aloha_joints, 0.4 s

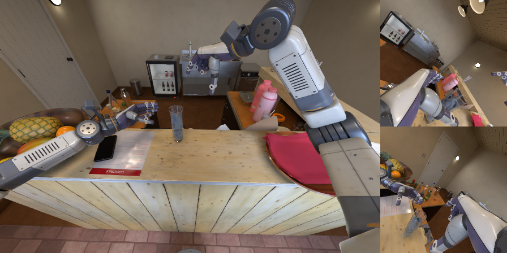R joints 84 27 -44 102 73 -82 24, 551 -14 1414, 15 28 -95, 68 66 30, 72, tips 15 -12 123, 15 106 123, 6 44 75, -10 40 66, -21 39 60. L joints 41 69 -48 114 135 -11 26, 554 168 1276, 9 -99 -7, -100 -9 0, 96, tips 15 12 123, 21 -106 124, 4 -106 125, -13 -107 121, -27 -101 104. Torso joints 865. Base. Head 2 42. Camera 134 3 1583, 74 3 -67, 3 -100 0
[0.713, 1.203, -0.837, 1.985, 2.356, -0.188, 0.456, 1.00, 0.015, 0.012, 0.123, 0.021, -0.106, 0.124, 0.004, -0.106, 0.125, -0.013, -0.107, 0.121, -0.027, -0.101, 0.104, 1.461, 0.466, -0.768, 1.780, 1.277, -1.429, 0.425, 0.75, 0.015, -0.012, 0.123, 0.015, 0.106, 0.123, 0.006, 0.044, 0.075, -0.010, 0.040, 0.066, -0.021, 0.039, 0.060, 0.865, 0.000, 0.000, 0.000, 0.034, 0.733]

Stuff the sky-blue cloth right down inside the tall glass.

done
